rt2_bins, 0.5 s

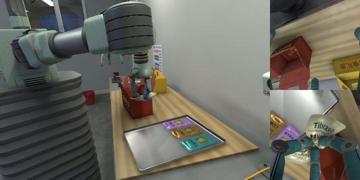R 399 -319 199, 1 4 -100, 2 100 4, 12, tips 0 -13 145, 12 8 145, -12 7 145. L 488 161 303, -3 -8 -100, 27 96 -8, 142, tips 0 82 147, 71 -41 147, -71 -41 147. Base. Camera 38 -814 426, 52 80 -31, 82 -56 -9

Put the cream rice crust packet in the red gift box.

0 143 164 176 125 127 199 254 128 128 128 128 128 128 128 128 128 128 128 128 128 128 128 0 128 128 128 128 128 128 128 128 128 128 128 128
